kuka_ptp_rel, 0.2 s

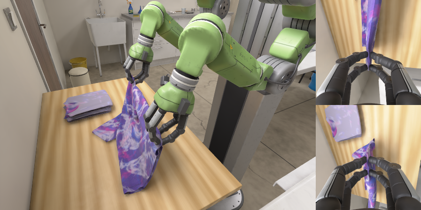R joints -20 -54 70 108 125 131 -30, 374 -123 198, 35 0 -94, -94 2 -35, 0, tips 19 -9 144, 18 7 144, -18 8 144, -18 -9 144. L joints 7 -59 75 105 48 -126 37, 382 223 198, 34 -1 -94, -94 2 -34, 0, tips 18 9 145, 18 -7 144, -18 -8 144, -18 8 144. Torso joints 759. Base. Camera 493 528 518, -27 -78 -57, -95 32 1

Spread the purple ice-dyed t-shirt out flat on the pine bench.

R: PTP_REL {A1 -0.38, A2 -0.98, A3 -0.49, A4 0.49, A5 -0.07, A6 0.44, A7 0.31}
L: PTP_REL {A1 0.14, A2 -1.10, A3 -0.21, A4 0.28, A5 0.09, A6 -0.37, A7 -0.03}
L: GRIP(0.0)
